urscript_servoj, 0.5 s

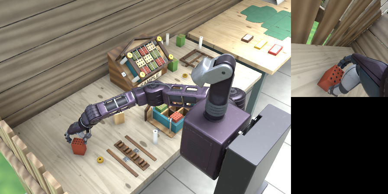R joints 78 -16 -94 53 57 -53 44, 545 246 78, 0 0 -100, 82 57 0, 59, tips 13 3 105, 20 74 105, 6 75 105, -8 34 55, -18 32 50. Torso joints 664. Base. Camera -238 599 1076, 52 -52 -67, -71 -70 0
servoj([1.3699, -0.2730, -1.6470, 0.9174, 0.9951, -0.9294, 0.7681])
rq_move(70)
set_thumb([0.013, 0.003, 0.105])
set_index([0.020, 0.074, 0.105])
set_middle([0.006, 0.075, 0.105])
set_ring([-0.008, 0.034, 0.055])
set_little([-0.018, 0.032, 0.050])
set_torso([0.664])
set_base([0.000, 0.000, 0.0000])

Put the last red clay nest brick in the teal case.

servoj([1.3548, -0.2707, -1.6569, 0.9168, 0.9745, -0.9113, 0.7699])
rq_move(120)
set_thumb([0.013, 0.011, 0.105])
set_index([0.020, 0.066, 0.105])
set_middle([0.006, 0.066, 0.105])
set_ring([-0.009, 0.034, 0.055])
set_little([-0.017, 0.033, 0.050])
set_base([0.000, 0.000, -0.0001])
